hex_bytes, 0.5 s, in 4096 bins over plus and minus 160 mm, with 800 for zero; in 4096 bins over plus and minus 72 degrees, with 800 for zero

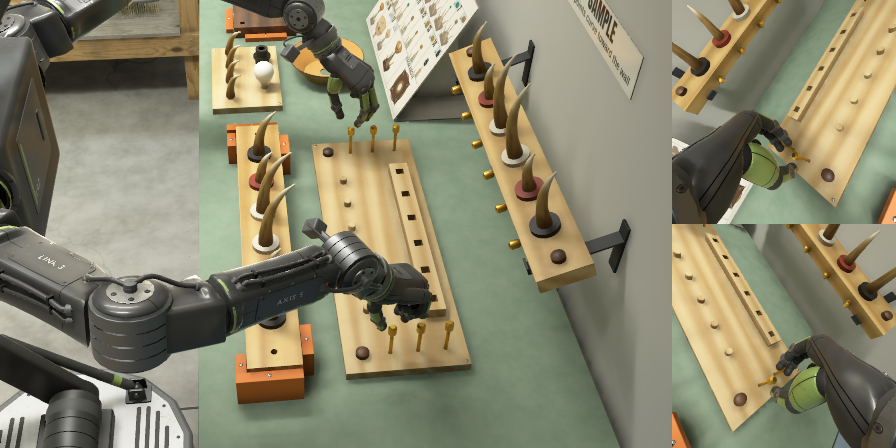R 105 999 852, 0 100 0, 80 0 60, 24, tips 15 28 124, 23 66 125, 6 66 125, -10 40 66, -21 39 60. L 47 1000 1364, 0 100 1, -92 0 40, 24, tips 15 -27 124, 23 -67 126, 6 -66 125, -10 -40 66, -22 -39 60. Base. Camera 1089, 1 69 73, 100 -2 0

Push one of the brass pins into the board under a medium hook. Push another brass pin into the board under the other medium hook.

80780A8EF80180180FC1980080080080080080080080080080080080080080080080A7E68F7801807800BF2800800800800800800800800800800800800800800800800800800
